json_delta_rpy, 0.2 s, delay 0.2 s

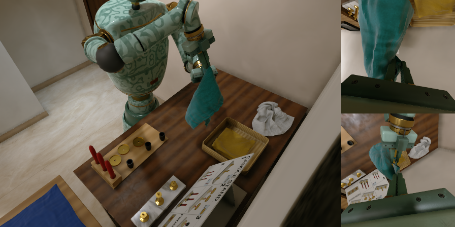R 512 -41 431, 33 21 -92, 21 93 29, 2. L 538 -17 292, 81 -49 -33, 52 85 0, 14. Base. Camera 897 -651 897, -48 50 -72, 74 67 -2

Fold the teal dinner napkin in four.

{"right": {"grip": 0.03}, "left": {"position": {"x": -1.2, "y": -2.6, "z": 0.7}, "grip": 0.02}}
